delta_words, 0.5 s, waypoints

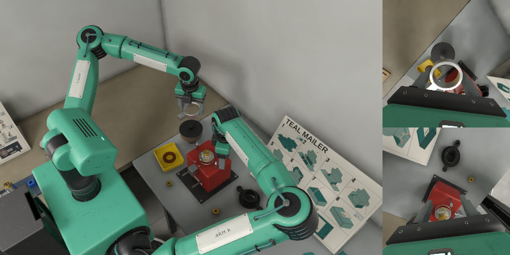R 74 944 659, 0 100 0, -27 0 -96, 70. L -43 915 878, 0 100 0, 95 0 -31, 75. Base. Camera 1142, -4 76 65, 100 5 0

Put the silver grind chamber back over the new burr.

R right 81 down 71 near 59 ccw 33 L right 51 down 26 near 168 tipaway 0 close 10 B500500500
